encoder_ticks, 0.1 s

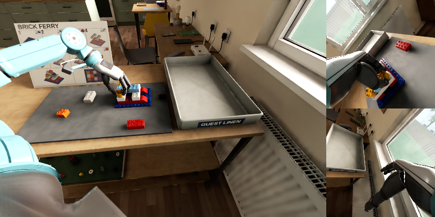R joints 145 34 -80 108 -84 100 -105, 465 -115 350, 0 0 -100, 100 0 0, 96, tips 15 -12 123, 21 106 124, 4 106 125. L joints -27 86 45 98 119 -70 -59, 457 447 79, 5 0 -100, -51 86 -2, 24, tips 16 -27 124, 21 -66 125, 4 -67 126. Torso joints 173. Base. Camera 196 45 426, 58 40 -71, 56 -83 0
3699,2436,1132,3277,1093,3185,850,96,15,-12,123,21,106,124,4,106,125,1738,3032,2561,3164,3397,1256,1374,24,16,-27,124,21,-66,125,4,-67,126,173,0,0,2048

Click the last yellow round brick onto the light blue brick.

3699,2434,1132,3275,1093,3185,850,96,15,-12,123,21,106,124,4,106,125,1731,3030,2549,3161,3399,1267,1361,9,18,-48,118,20,-55,122,4,-58,123,172,0,0,2048
